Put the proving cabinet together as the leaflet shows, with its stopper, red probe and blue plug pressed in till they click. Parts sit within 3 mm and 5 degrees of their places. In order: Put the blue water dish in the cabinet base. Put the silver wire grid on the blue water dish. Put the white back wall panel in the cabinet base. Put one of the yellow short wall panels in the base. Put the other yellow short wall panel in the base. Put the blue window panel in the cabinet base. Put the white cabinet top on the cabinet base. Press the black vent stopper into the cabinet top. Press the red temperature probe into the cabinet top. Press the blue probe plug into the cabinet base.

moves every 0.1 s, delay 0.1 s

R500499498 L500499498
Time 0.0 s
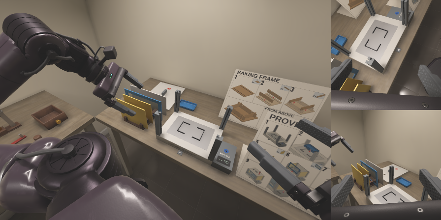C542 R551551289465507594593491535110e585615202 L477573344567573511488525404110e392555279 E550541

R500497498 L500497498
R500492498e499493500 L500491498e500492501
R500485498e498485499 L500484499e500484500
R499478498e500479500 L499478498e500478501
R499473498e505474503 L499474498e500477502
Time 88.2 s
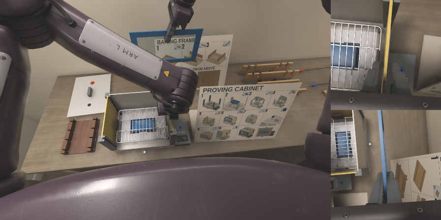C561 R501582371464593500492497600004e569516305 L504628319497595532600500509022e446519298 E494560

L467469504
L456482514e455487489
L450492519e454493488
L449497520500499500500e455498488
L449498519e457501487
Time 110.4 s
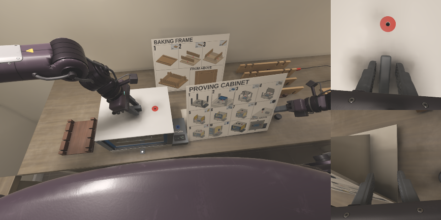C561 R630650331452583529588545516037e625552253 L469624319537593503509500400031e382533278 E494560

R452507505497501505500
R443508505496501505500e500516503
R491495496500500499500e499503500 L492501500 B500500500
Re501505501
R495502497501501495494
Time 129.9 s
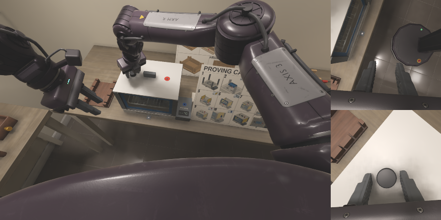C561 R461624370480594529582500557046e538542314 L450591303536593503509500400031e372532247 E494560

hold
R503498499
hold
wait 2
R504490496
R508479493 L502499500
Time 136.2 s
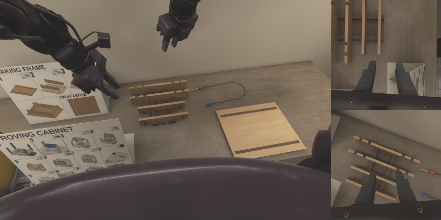C561 R503581361480593529582500557032e586516303 L461591317536593503509500400031e384524265 E494560

B520435481
B519437481
B519439481
B518441482
B518443483
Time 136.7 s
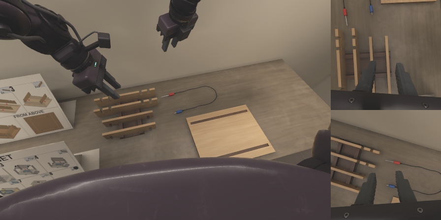C561 R503581360480593529582500557032e585516303 L461591317536593503509500400031e384524265 E494560

B517446484
B516449484
B515451485
B514454487
B513458488
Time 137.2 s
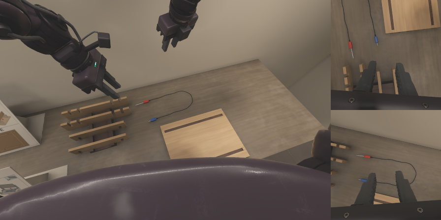C561 R503581361480593529582500557032e584516303 L461591317536593503509500400031e383524264 E494560

B512462488
B511465489
B510469491
B509473492
B508477493
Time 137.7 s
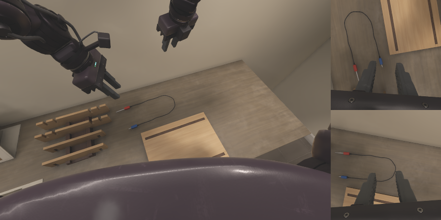C561 R503581361480593529582500557032e581516302 L461591317536593503509500400031e380524263 E494560

B506481494
B505485495
B503489497
B502493498
hold
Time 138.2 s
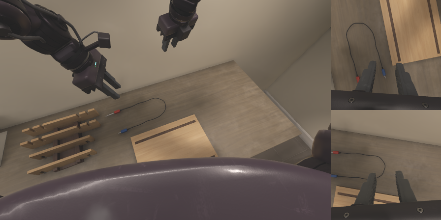C561 R503581360480593529582500557032e581516302 L461591317536593503509500400031e380524263 E494560

hold
hold
L496509503499499503500
L494519509497497507500
L491530515495495510500
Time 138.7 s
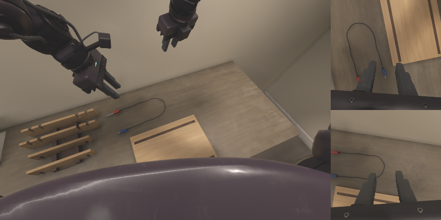C561 R504581361480593529582500557032e582516303 L460596320532595502511498401031e383523267 E494560

L488537520495494513500
L486541521495493514500
L485541520495492514500
L484541520495492515500e534504536
L484541520496493515500e538507536
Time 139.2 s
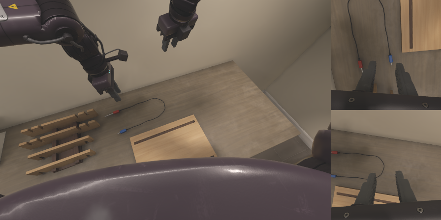C561 R503582361480593529582500557032e582516302 L451618331507600493525492404031e397524284 E494560

L484540521497493515500
L484540521497493515500
L485540521497493516500
L485540520498493516500
L484541518499493514500
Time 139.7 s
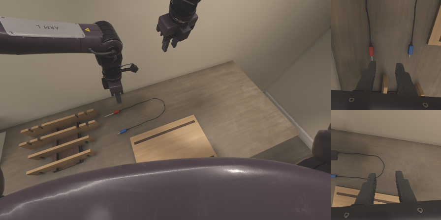C561 R503582360480593529582500557032e582516302 L444639342482597486538494408031e419535300 E494560

L484541514499495512500
L485539507499497508500
L486536501500498505500
L488529497
L492521496501499501500
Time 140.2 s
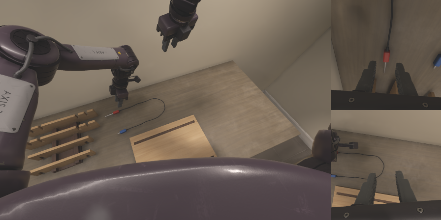C561 R503582360480593529582500557032e581516302 L435660347467593482546499411031e431552305 E494560

L495510497
hold
hold
L500499498
L499500497
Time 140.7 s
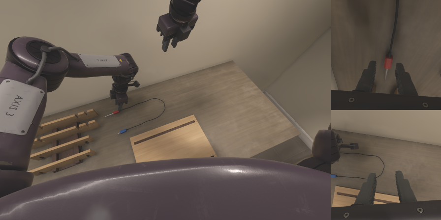C561 R503582360480593529582500557032e581516302 L434664347467593483546500411031e431554305 E494560

L497506494500502500500
L495513490500503500500e494513498
L494516490500502500500e493518497
L493514493e497516498
L494512496e501512498
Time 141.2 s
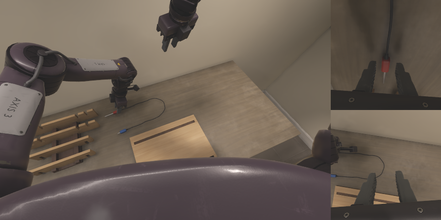C561 R503581360480593529582500557032e582516302 L431671344466593484544500410031e428559304 E494560

L497509497e502512499
L499504498
hold
hold
L500499498500500500468
hold
